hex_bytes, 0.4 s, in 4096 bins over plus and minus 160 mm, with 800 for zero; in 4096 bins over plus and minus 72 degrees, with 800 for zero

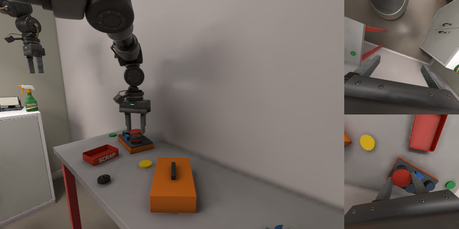R -142 205 623, 0 100 0, -97 0 23, 48. L -684 -27 853, 0 100 0, -82 0 57, 110. Base. Camera 289, 0 22 98, 100 -1 0

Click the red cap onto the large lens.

7FE7FE8558008008009D5800800800800800800000800800800
